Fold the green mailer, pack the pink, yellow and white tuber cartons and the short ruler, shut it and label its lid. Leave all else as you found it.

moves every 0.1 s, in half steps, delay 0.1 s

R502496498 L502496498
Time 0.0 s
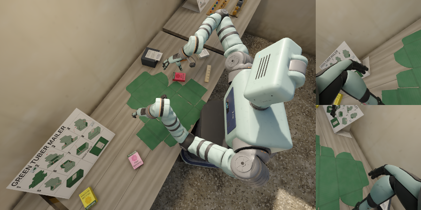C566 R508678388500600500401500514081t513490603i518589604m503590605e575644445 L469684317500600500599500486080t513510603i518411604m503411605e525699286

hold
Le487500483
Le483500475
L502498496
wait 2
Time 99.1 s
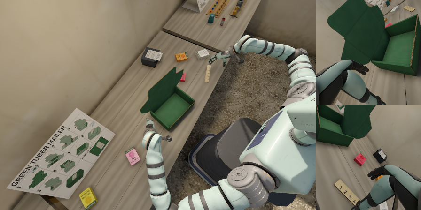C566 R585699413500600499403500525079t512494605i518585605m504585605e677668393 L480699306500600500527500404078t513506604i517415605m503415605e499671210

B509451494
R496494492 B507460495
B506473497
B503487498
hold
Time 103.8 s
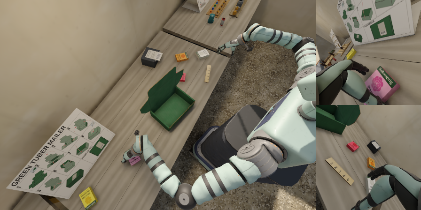C566 R600699432500600500404500527079t512494605i518585605m504585605e693668413 L446727271501600500585500553078t513506604i517415605m503415605e515672227

L502514500
hold
hold
hold
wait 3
L504494498
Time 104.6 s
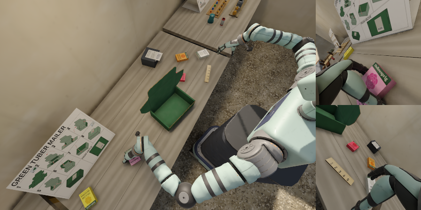C566 R600699432500600500404500527079t512494605i518585605m504585605e693668413 L446731271500600499585500553078t513506604i517415605m503415605e516674228

hold
L502496500
hold
R498498502500504500500 Lt500497500i500501500m500503500
R479504521500526500500 Lt500492500i500507500m500509500
R460510542500548500500 Lt500488500i500510500m500513500
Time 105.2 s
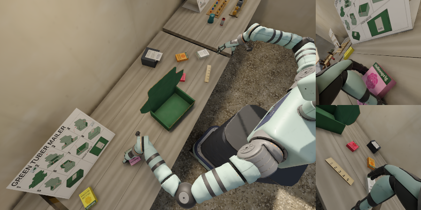C566 R599699432500600499404501528079t512494605i518585605m504585605e693668413 L446731271500600499585500553077t513506605i517415606m503415605e516674228

R452512550502558500500 Lt500489499i500510499m500512500
R451512553502560500500 Lt500490499i500510499m500505500
R449512553502562502500 Lt500497500i500499500m500501500
R449514553502560502500 Lt500489501i500503501m500503500
R449522553504558500500 Lt500481500i500508501m500506500
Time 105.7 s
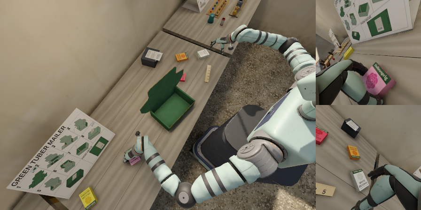C566 R586703446500600499431501573079t512494605i518585605m504585605e675672417 L446731271500600499585500553058t513497604i517426605m503426605e516674228

R447530555504554500500 Lt500479499i500512500m500507499
R450544551504536502500 Lt501479498i500513500m500510499
R460554540502516500500 Lt501480498
R479536523502506500500
R494512506
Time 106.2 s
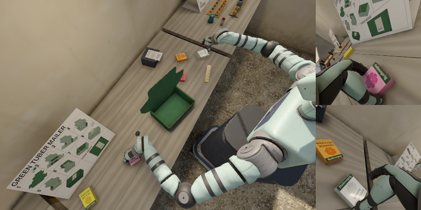C566 R573714460501600499464501593079t512494605i518585605m504585605e653676416 L446731271500600499585500553056t513494605i517426606m503426605e516674228

R502500500 L504490498
L502478498
L502458500
L504440500
L514420493500502500500
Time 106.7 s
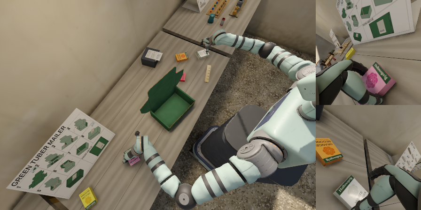C566 R571716460501600500464500593079t512494605i518585605m504585605e651677415 L446726271500600500585500553056t513494605i517426606m503426605e516672227

L526406493500508500500
L543416516500530500500
L556438545500552500500
L559460563500564498500
L558478573500570498500
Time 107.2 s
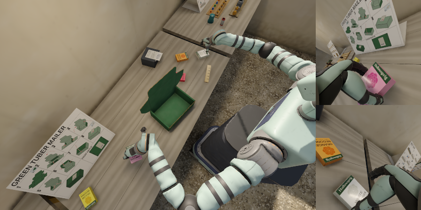C566 R572716460500600500465500593079t512494605i518585605m504585605e651677415 L454706275499600499594501534056t513494605i517426606m503426605e517658219

L558486577502570498500e504516498
L558488577502570498500e502520500
L558490577502572500500
L558490577502572500500
L558488577502572498500
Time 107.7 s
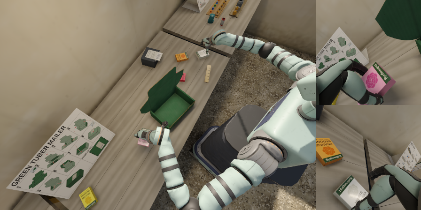C566 R571716461501600500464500593079t512494605i518585605m504585605e651677415 L470703295500600499595500468056t513494605i517426606m503426605e518659217

L558488577502572498500
L558488579502570500500
L558488579502570500500e480538549
L558488577502572498500e481540555
L554490573502568498500
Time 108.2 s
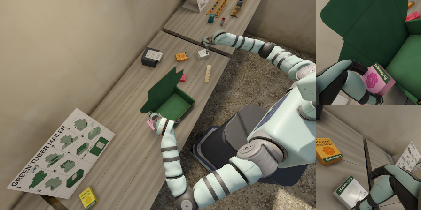C566 R572716461501600500464500593079t512494605i518585605m504585605e651677415 L485700317500600499555500416056t513494605i517426606m503426605e514666226

L534492546502542500500
L515494515
hold
hold
hold
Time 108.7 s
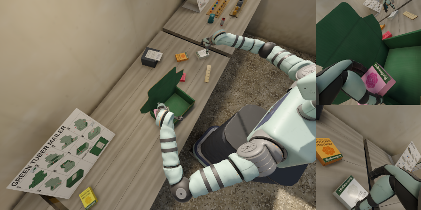C566 R572716461500600500464500593079t512494605i518585605m504585605e651677415 L492699327500600500525500403056t513494605i517426606m503426605e512670234

hold
R500498502 L502498500
R500498502 L502498500
hold
hold
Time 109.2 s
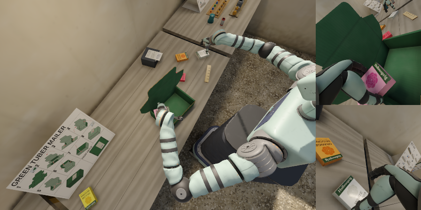C566 R571716461501600500465500594079t512494605i518585605m504585605e651677415 L492699327500600500525500403056t513494605i517426606m503426605e512670234

R502520506
R502544510500498502500
R502552506
R502548502
R504536500
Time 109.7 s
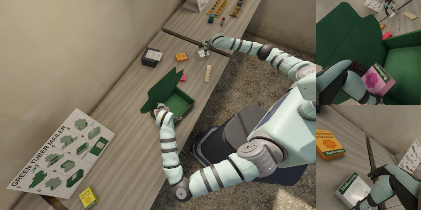C566 R571725463500600500464500593079t512494605i518585605m504585605e650680414 L492699327500600500525500403056t513494605i517426606m503426605e512670234

R504526498
R502514498
hold
hold
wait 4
R504494498
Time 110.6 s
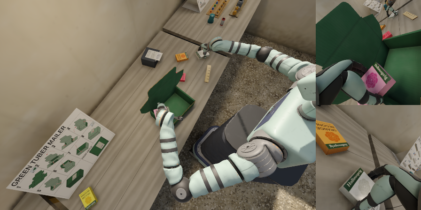C566 R571731463500600500464500593079t512494605i518585605m504585605e650682412 L492699327500600500525500403056t513494605i517426606m503426605e512670234

hold
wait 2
Rt500505500i500494500m500495500
Rt500511500i500489500m500489500
Rt500511500i500489500m500488500
Rt500510500i500489500m500488500
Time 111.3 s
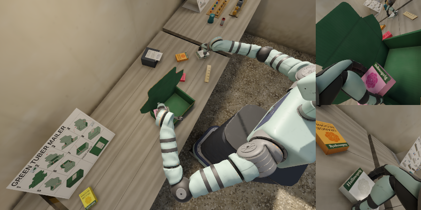C566 R572731463500600500464500593064t512501605i518577605m504578605e650682412 L492699327500600500525500403056t513494605i517426606m503426605e512670234

Rt500502500i500501500m500495500
Rt500504500i500498500m500500499
Rt501514500i500494500m500499499
Rt501522498i500487499m500495499 Lt500480498m501509499
Rt501522498i500487499m500493499
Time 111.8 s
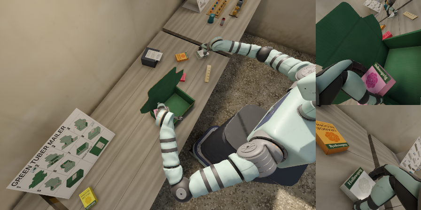C566 R572731463500600500464500593058t513504605i518574605m504575605e650682412 L492699327500600500525500403056t513494605i517426606m503426605e512670234

Rt501521498i499485499m500491499
hold
hold
Ri500485499
hold
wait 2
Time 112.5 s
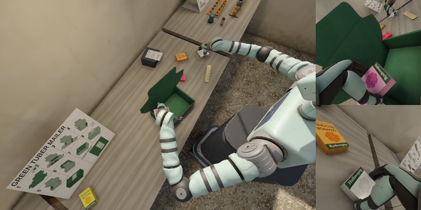C566 R572731463500600500464500593056t513505605i518573605m504574605e650682412 L492699327500600500525500403056t513494605i518426606m504426605e512670234

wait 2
R502494498
R502486498
R502470500
R502450500
R506430494
R515416483
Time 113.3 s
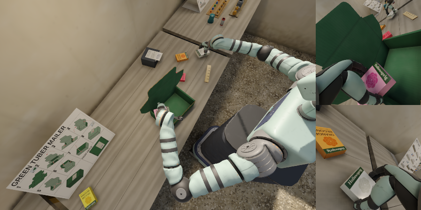C566 R572725463500600500464500593056t513505605i518573605m504574605e651680413 L492699327500600500525500403056t513494605i518426606m504426605e512670234

R531414470500488498500
R546426456500468498500
R555446443498452500500
R559462437498442500500
R561474435498438498500
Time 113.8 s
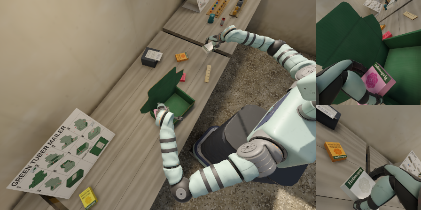C566 R580705453500600501445499583056t513505605i518573605m504574605e666674417 L492699327500600500525500403056t513494605i518426606m504426605e512670234

R561480435498436498500
R561482435498434500500
R559482435496434500500
R546486450498448500500
R523492475498476500500
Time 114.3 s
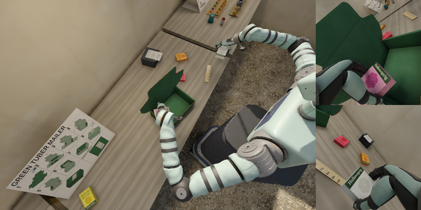C566 R596700435500600501407499537056t513505605i518573605m504574605e690668414 L492699327500600500525500403056t513494605i518426606m504426605e512670234

hold
hold
Lt501480498
hold
hold
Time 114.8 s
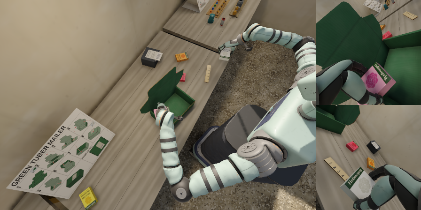C566 R599699432500600500404500527056t513505605i518573605m504574605e693667413 L492699327500600500525500403056t513494605i518426606m504426605e512670234

R504498498
Rt500521498
hold
hold
B500503500
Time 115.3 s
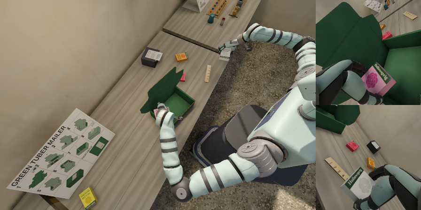C566 R599699432500600500404500527056t512505605i518573605m504574605e693667413 L492699327500600500525500403056t513494605i518426606m504426605e512670234

B498513501
B496527503
B495540504
B494550505
B493556506
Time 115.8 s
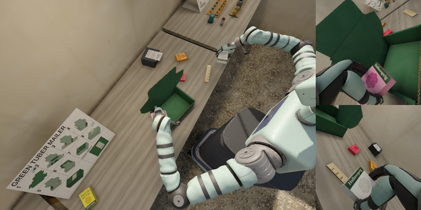C566 R593700424499600500403499526056t512505605i518573605m504574605e685667405 L486699318500600500526500403056t513494605i518426606m504426605e506670224

B493558506
B494556505
Lt502479498i499512500 B494550505
B495541504
B496528503
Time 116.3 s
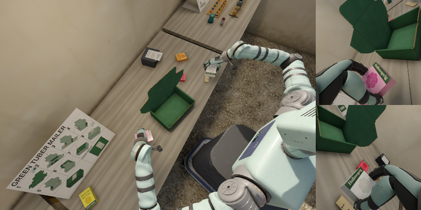C566 R569699398500600500403500524056t512505605i518573605m504574605e665667382 L466700290500600500528500404056t513494605i518426606m504426605e488670198

B498514501
hold
hold
hold
hold
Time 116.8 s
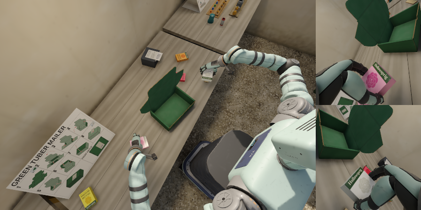C566 R565700393500600500403500524056t512505605i518573605m504574605e659667376 L462699284500600500529500404056t514494605i517426606m504426605e484670191

hold
hold
hold
hold
hold
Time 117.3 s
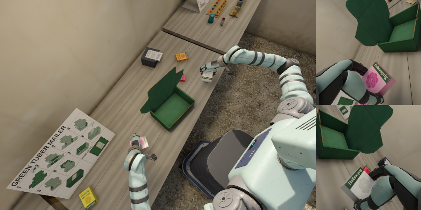C566 R565699392500600500403500524056t512505605i518573605m504574605e659667376 L461699283500600500529500404056t514494605i517426606m504426605e484670191

L534498534500488500500t500479498
L563498567500476500500
L574498580500472500500e480522583
L576498580500472500500e485526595
L576498580502472500500e489522605
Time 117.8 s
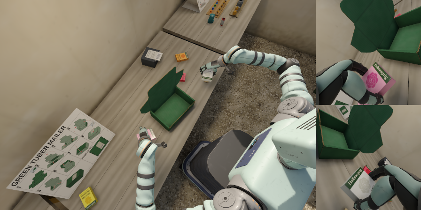C566 R565699392500600500403500524056t512505605i518573605m504574605e659667376 L472700295500600500542499409056t514494605i517426606m504426605e481673202

L576498580502470500500e494516614
L576498578500470500500e502512620
L572498579500472500500
L562506585502476500500
L550522586502482500500
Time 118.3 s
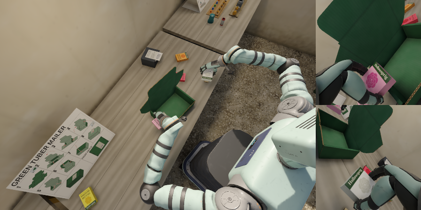C566 R565699392500600500403500524056t512505605i518573605m504574605e659667376 L492701318500600499566499424056t514494605i517426606m504426605e480676234

Rt502521498m500492500 L530550571502490500500
L509576554502496500500
L499594526t499480498
L498598504
L498574496
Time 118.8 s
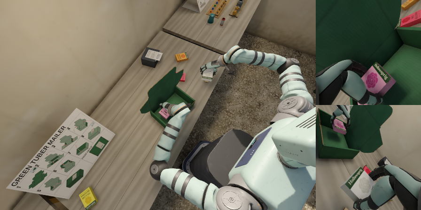C566 R565699393500600500403500524056t513505605i518573605m504574606e659667376 L499717336500600499572500431056t514494605i517426606m504426605e489684251

L498544494
L500524496
L500514496
L500506496
hold
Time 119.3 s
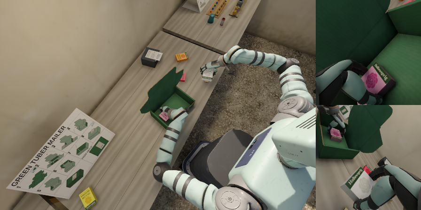C566 R565699393500600500403500524056t513505605i518573605m504574606e659667376 L499730336500600500572500431056t513494605i517426606m504426605e492690249

hold
Lt500490500i500506500m500505500
Lt500501500i500501500m500501500
Li500499500m500499500
Lt500501500i500498500m500498500
Lt500501500i500498500m500498500
Lt500502500i500497500m500497500
Lt500507500i500493500m500493500
Lm500494500
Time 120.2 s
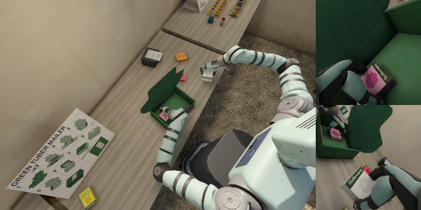C566 R565699392500600500403500524056t513505605i518573605m504574606e659667376 L499730336500600500572500431063t513498605i517422606m503422605e492690248

Li500497500
hold
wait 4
L500486498
L500468498
R483496479500506500500 L500442496
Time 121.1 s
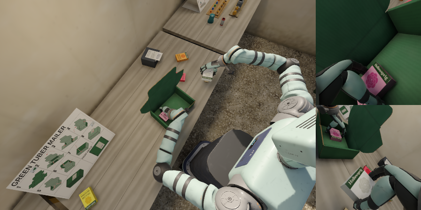C566 R565699392500600500403500524056t513505605i518573605m504574606e659667376 L499729336500600500572500431074t513504605i517417606m503417605e492690249

R453498448500520500500 L500412496e483462513
R432498429500528500500 L495400484e474454507
R424496422500530500500 L490402462
R424498420500530500500 L481420437500502500500
R426496422500530500500 L468442417498508500500
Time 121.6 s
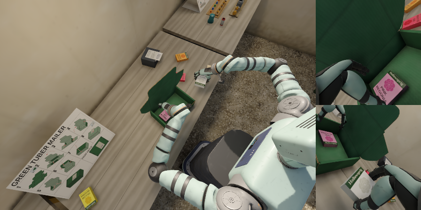C566 R552700379500600500409500541056t513505605i518573605m504574606e645670379 L498708333500600500572500431074t513504605i517417606m503417605e486681249

R426496422500530500500e384522494 L456464410498514500500
R426498422500530502500 L442482411498522498500
R422506430500526502500t500521498m500492499 L432492413498528498500
R417516442500522500500 L426498418500530500500
R424536462500514500500 L426498420500530500500e509492391
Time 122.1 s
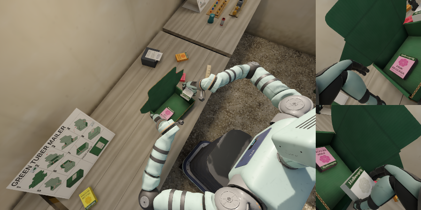C566 R531701359500600500424500564056t513505605i518573605m504574606e614675377 L485699310500600500559500420074t513504605i517417606m503417605e479675222

R441564483 L428498419500532500500e515490401
R466586496500502502500 L430496421500532500500e516482413
R488598501 L430496421498530502500e516480427
R502586504 L447496441498524502500
R506558504 L477496473
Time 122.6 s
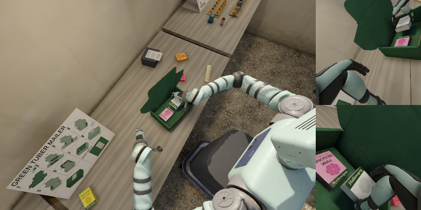C566 R516720354501600500428501570056t512505605i518573605m504574606e601684368 L464699288500600500533500406074t513504605i517417606m503417605e482671194

R506534502
R504518502 L504498500
R502508502 L504498500500500500500
hold
R504498500
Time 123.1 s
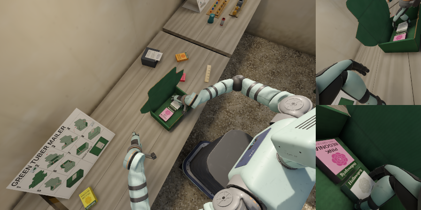C566 R516730354500600500428500570056t512505605i518573605m504574606e603688366 L461699284500600500528500404074t513504605i517417606m503417605e483670192

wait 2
Rt500511500i499493500m500496500
Rt500501500i500500501m500499500
Rt500499500i500501500m500501500
Rt500499500i500501500m500502500
Rt500498500i500502500m500502500
Rt500498500i500502500m500503500
Rt500492500i500508500m500507500
Rt500494500i500507500
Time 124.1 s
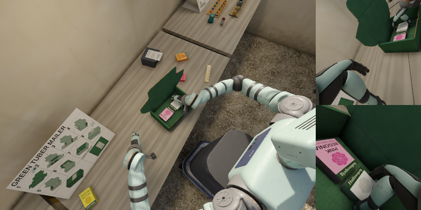C566 R516730354500600500428500570063t512502605i518577605m504577606e603688366 L461699284500600500528500404074t513504605i517417606m503417605e483670192

Ri500505500
hold
hold
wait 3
R502488500
R502468500
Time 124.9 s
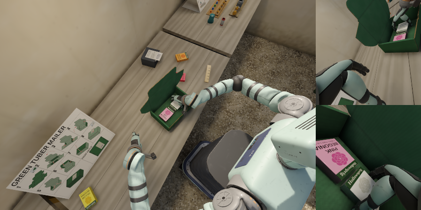C566 R516730354500600500428500570075t512496605i518584606m504583606e603688366 L461699284500600500528500404074t513504605i517417606m503417605e483670192

R504442500
R504416500
R514400503e493454522
R534402508e509450530
R557420519500498500500
